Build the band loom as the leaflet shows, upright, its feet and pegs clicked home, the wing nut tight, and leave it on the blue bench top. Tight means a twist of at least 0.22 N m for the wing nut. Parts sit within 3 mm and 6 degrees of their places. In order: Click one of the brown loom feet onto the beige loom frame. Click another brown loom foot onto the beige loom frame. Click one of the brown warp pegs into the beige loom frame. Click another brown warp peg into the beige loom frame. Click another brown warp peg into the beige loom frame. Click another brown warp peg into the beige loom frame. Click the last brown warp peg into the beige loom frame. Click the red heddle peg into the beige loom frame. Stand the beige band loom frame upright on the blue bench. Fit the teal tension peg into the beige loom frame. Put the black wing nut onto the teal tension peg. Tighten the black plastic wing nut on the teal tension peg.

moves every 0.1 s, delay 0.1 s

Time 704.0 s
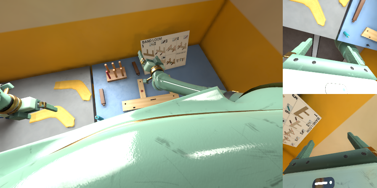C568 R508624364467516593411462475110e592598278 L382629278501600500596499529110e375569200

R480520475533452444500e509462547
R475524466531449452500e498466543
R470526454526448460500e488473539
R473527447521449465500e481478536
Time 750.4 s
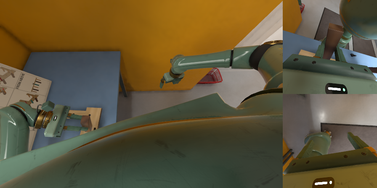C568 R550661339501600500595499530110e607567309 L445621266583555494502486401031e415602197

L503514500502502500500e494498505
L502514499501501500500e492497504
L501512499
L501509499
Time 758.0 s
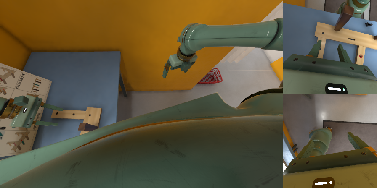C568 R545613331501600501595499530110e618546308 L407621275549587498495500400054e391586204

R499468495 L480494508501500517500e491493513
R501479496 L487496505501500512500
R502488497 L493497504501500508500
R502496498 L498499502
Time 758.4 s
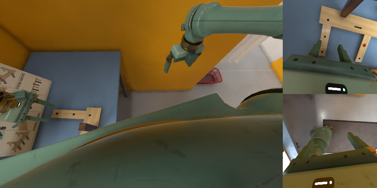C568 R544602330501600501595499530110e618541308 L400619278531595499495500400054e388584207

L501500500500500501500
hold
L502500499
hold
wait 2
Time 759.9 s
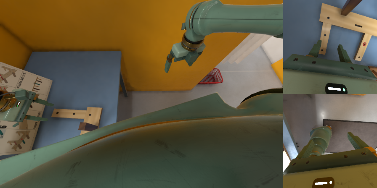C568 R545602330501600500595499530110e619541307 L400619278531595499495500400054e388583208

B500497546
B499496557
B499494565
L502500499 B500493572
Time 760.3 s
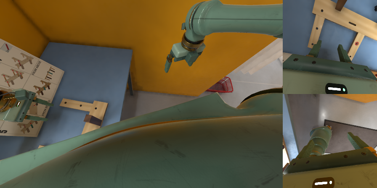C568 R545602330501600500595499530110e620541305 L400619278531595499495500400054e388583210

B500493576
B500494577
B500494575
B499494571
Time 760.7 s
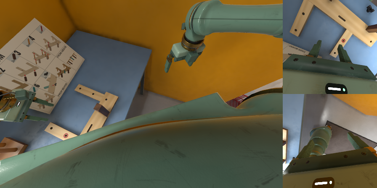C568 R545602330501600500595499530110e619541308 L400619278531595499495500400054e388583207

B499494564
B500495555
B500496543
B500498530
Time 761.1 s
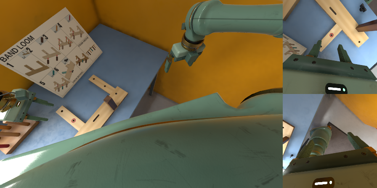C568 R545602330501600500595499530110e618541308 L400619278531595499495500400054e388583207

B500499516
hold
hold
hold
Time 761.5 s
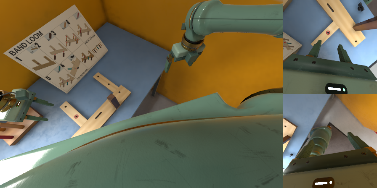C568 R545602330501600500595499530110e618541308 L400619278531595499495500400054e388583207

hold
R502501499 L501500498500499500486
L495499499499496501500
L487499500498491503500
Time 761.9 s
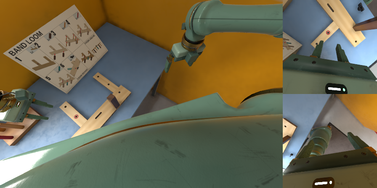C568 R545602330501600500595499530110e619541308 L399619278530595499498500400040e388583207

L475499500496484506500
L463499500494477508500e492491504
L451497500493469510500e491490506
L444497500494464512500e491489508
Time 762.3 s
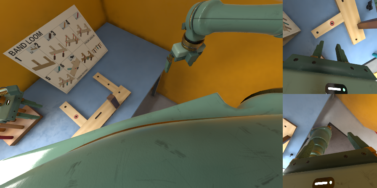C568 R545602330501600500595499530110e619541308 L387618278523597499523494403040e385579207

L444496500495464512500e493491510
L449496500497466511500e496495513
L457497499498471509500e498499514
L465498499499476508500
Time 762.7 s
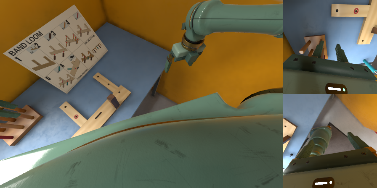C568 R545602330501600500595499530110e619541308 L362617279507600500572495431040e381574209

L474502499500482507500
L482506499500488505500
L492509499500494503500
L499510499
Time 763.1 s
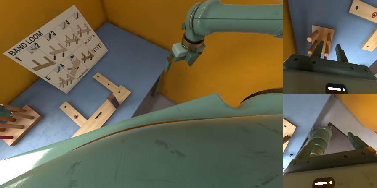C568 R545602330501600500595499530110e619541308 L353620279501600500584499446040e381574210

L502507499
L502502499
hold
hold
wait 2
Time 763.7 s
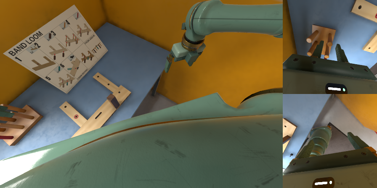C568 R545602330501600500595499530110e619541308 L353622279500600500584500446040e382576210

hold
L502499498
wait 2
L501506497501499500500
L501514496
L501520496
L501521497500499501500e511517514
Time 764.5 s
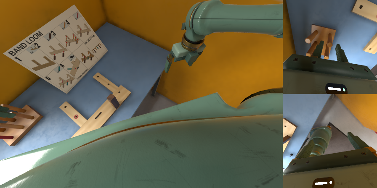C568 R545602330501600500595499530110e619541308 L353625278501600500584500446040e383577210

L502517498
L502512499
hold
L502501499
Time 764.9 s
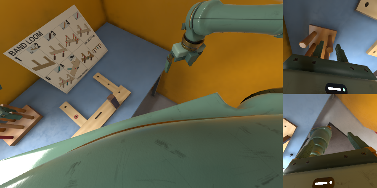C568 R545602330501600500595499530110e619541308 L352633278500600500585500447040e387583211

hold
L502499498500500500493
hold
hold
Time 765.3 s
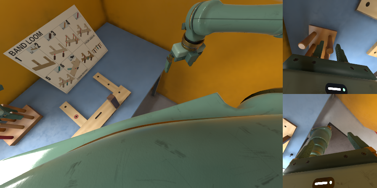C568 R545602330501600500595499530110e619541308 L352633278500600500585500447033e387583211

hold
L502498499500500501467
hold
hold
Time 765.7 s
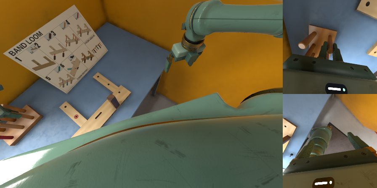C568 R545602330501600500595499530110e619541308 L352633278500600500585500447018e387582211

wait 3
L502489499
L504480499500500499500
L515476502497501497500
L529479505492502495500
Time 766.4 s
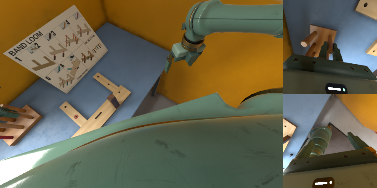C568 R545602330501600500595499530110e619541308 L353629278500600500584500446018e385580210

L545484510488504492500
L557489515485505490500
L563491518485505490500
L564492520487505491500
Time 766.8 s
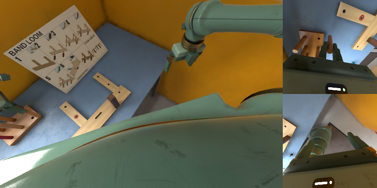C568 R545602330501600500595499530110e619541308 L373622283511598481580480443018e380572222

L564492521490504492500e502490545
L565493522492503493500e504490544
L564493524494502495500e509495543
L564494525496502496500
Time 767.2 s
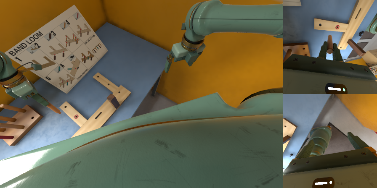C568 R545602330501600500595499530110e619541308 L395619290518593467574465443018e380568235

L564495525499502498500
L564497525
L564498524504500501500e526512531
L563499524507499503500e528514527
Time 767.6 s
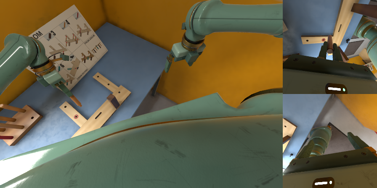C568 R545602330501600500595499530110e619541308 L421617301520591463571461442018e387569252

L563501524509499505500e529514525
L563502524512498506500e530514523
L560504522515497508500e530515518
L555505518516497509500e529515513
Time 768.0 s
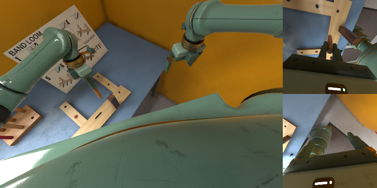C568 R545602330501600500595499530110e619541308 L450617312513597478575476439018e405575268

L545506514515497508500e524513507
L534506510513497507500e517512502
L522508506509498505500
L514510503505499503500
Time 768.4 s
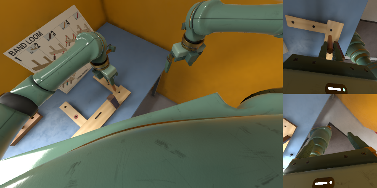C568 R545602330501600500595499530110e618541308 L466620318502600497579497439018e416579272

L507512501502499501500
L504513500
L503512499
L502509499
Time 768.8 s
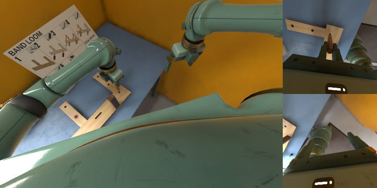C568 R545602330501600500595499530110e619541308 L468624318500600500580500440018e418582271

L501505499
L501503499
hold
hold
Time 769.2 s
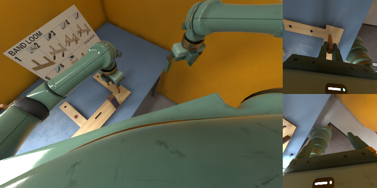C568 R545602330501600500595499530110e619541308 L468627318500600500580500440018e418583270

hold
L502504498500500501500
L502507497500501501500
L502507498
L502505499
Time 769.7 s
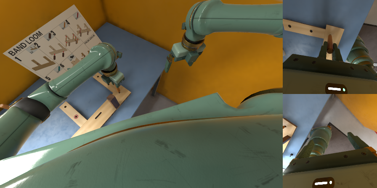C568 R545602330501600500595499530110e619541308 L468628318499600500580500440018e419584270

L502505499
L502506499
hold
hold
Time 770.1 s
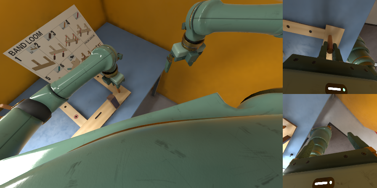C568 R545602330501600500595499530110e619541308 L468631318499600500580500439018e419585269

hold
L501503499
L501505499
L502507499
L502507500
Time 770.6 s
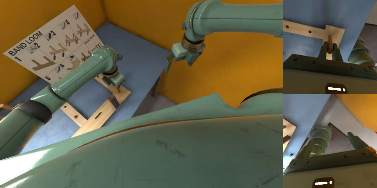C568 R545602330501600500595499530110e619541308 L468632318499600500580500440018e420586268

L502507499
L501509499
L501510499
R502502500500500500500 L501511500
